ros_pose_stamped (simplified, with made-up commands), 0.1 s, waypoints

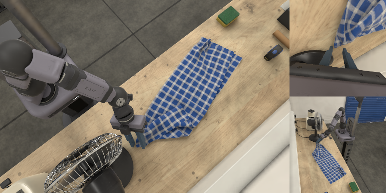R 494 177 33, 57 -16 -81, 69 62 37, 39. Camera 536 183 926, -20 16 -97, 63 78 0
pose: {position: {x: 0.4942, y: 0.1768, z: 0.0332}, orientation: {x: 0.432, y: 0.847, z: 0.061, w: 0.305}}
gripper: {position: 0.0394}

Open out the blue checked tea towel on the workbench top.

pose: {position: {x: 0.4944, y: 0.1769, z: 0.0404}, orientation: {x: 0.429, y: 0.848, z: 0.062, w: 0.305}}
